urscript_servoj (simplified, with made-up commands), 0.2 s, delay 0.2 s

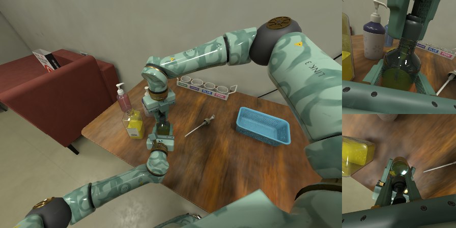R joints 113 24 -115 96 -103 84 -146, 505 -107 151, -1 -1 -100, 15 -99 1, 29. L joints 49 7 -90 88 -26 -69 -68, 513 -117 72, 90 -42 -14, -42 -91 0, 62. Torso joints 272. Base. Head -20 48. Camera 167 -27 555, 63 -23 -74, -34 -94 0
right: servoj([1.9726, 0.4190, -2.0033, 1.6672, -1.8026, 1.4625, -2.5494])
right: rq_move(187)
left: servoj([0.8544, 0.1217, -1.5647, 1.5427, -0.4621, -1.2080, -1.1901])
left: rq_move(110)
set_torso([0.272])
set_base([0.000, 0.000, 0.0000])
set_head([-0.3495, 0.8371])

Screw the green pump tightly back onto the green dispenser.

right: servoj([1.9634, 0.4274, -2.0021, 1.6585, -1.8031, 1.4482, -2.5612])
right: rq_move(199)
left: servoj([0.8573, 0.1172, -1.5701, 1.5390, -0.4653, -1.2095, -1.1991])
left: rq_move(123)
set_head([-0.3468, 0.8367])
